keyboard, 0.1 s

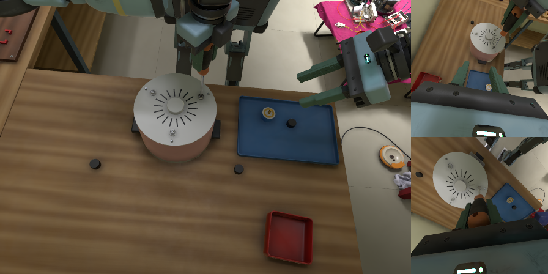R 29 447 371, 0 100 0, 68 0 73, 33. L 216 407 279, -71 71 4, 6 1 100, 46. Base. Camera 730, 6 92 40, 100 -7 0

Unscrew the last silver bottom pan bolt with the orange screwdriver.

R> r3 x32
